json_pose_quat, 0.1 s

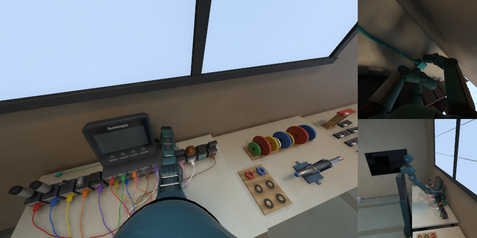R 576 -44 10, 16 -44 -88, 31 -83 47, 35, tips 0 30 106, 20 12 151, -22 13 152. Base. Head -8 45. Camera 109 -12 802, 70 -10 -71, -14 -99 0
{"arm": {"position": [0.576, -0.044, 0.010], "rotation": [0.238, 0.955, 0.170, 0.042], "gripper": 0.035, "thumb": [0.000, 0.030, 0.106], "index": [0.020, 0.012, 0.151], "middle": [-0.022, 0.013, 0.152]}, "base": [0.000, 0.000, 0.000], "head": [-0.145, 0.790]}

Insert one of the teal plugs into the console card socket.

{"arm": {"position": [0.576, -0.045, 0.009], "rotation": [0.238, 0.955, 0.171, 0.042], "gripper": 0.036, "thumb": [0.000, 0.029, 0.106], "index": [0.020, 0.011, 0.151], "middle": [-0.023, 0.013, 0.153]}}
